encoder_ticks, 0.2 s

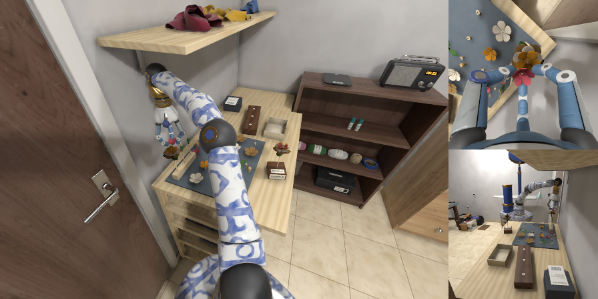R joints -147 -52 -118 46 -42 105 -30, 598 -103 1055, -10 4 -99, 80 60 -6, 34, tips 0 -24 146, 22 13 146, -22 12 146. Torso joints 470. Base. Camera 6 98 1504, 60 -48 -65, -62 -78 0
376,1460,701,2567,1575,3244,1711,34,0,-24,146,22,13,146,-22,12,146,470,0,0,2048

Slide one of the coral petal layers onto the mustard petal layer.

346,1450,695,2525,1567,3262,1715,32,0,-24,146,21,12,146,-21,12,146,470,0,0,2048
